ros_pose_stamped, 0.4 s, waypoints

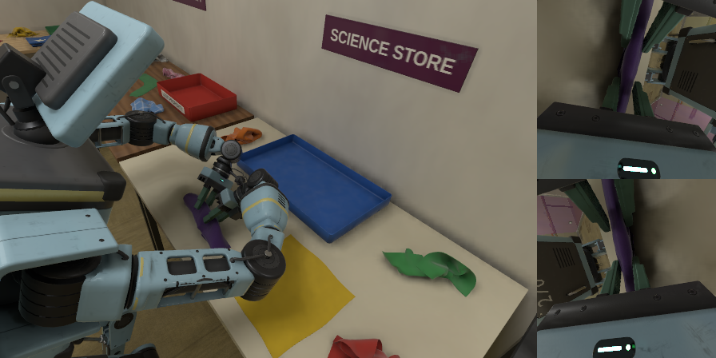R 433 -38 31, -67 41 -62, 65 -9 -76, 20. L 443 31 32, -76 -19 -62, -64 9 76, 23. Base. Camera 125 -643 714, 53 59 -62, 75 -66 2
right_pose: {position: {x: 0.4326, y: -0.0384, z: 0.0315}, orientation: {x: -0.721, y: -0.539, z: 0.159, w: 0.406}}
right_gripper: {position: 0.0204}
left_pose: {position: {x: 0.4432, y: 0.0310, z: 0.0322}, orientation: {x: 0.636, y: -0.637, z: -0.222, w: 0.375}}
left_gripper: {position: 0.0226}
base: {forward: 0.0000, left: 0.0000, turn_left: 0.000}

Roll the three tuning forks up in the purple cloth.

right_pose: {position: {x: 0.4312, y: -0.0380, z: 0.0335}, orientation: {x: -0.721, y: -0.539, z: 0.159, w: 0.406}}
right_gripper: {position: 0.0257}
left_pose: {position: {x: 0.4418, y: 0.0315, z: 0.0342}, orientation: {x: 0.636, y: -0.637, z: -0.221, w: 0.376}}
left_gripper: {position: 0.0260}
